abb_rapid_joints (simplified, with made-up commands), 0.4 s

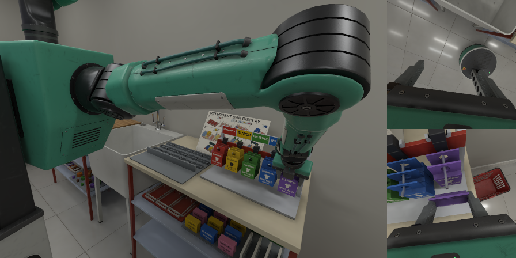R joints 55 109 -87 103 -95 23 16, 408 -723 137, 56 -14 -82, -25 -97 -1, 61. L joints 110 90 -86 117 102 -111 29, 401 501 376, 0 0 -100, 0 -100 0, 110. Torso joints 736. Base. Camera -276 -592 481, 89 35 -28, 38 -92 6
T_ROB_R: MoveAbsJ [55.2,109.1,-87.0,103.0,-95.1,23.4,15.7], v10, fine, tool0;
T_ROB_R: g_MoveTo 61.4;
T_ROB_L: MoveAbsJ [110.1,89.9,-85.8,116.5,101.6,-111.5,28.9], v10, fine, tool0;
T_ROB_L: g_MoveTo 110.0;
Set_torso [736.5];
Set_base [0.0,0.0,0.0];

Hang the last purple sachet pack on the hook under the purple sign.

T_ROB_R: MoveAbsJ [55.2,109.1,-87.0,103.4,-96.2,23.5,16.8], v10, fine, tool0;
T_ROB_R: g_MoveTo 59.7;
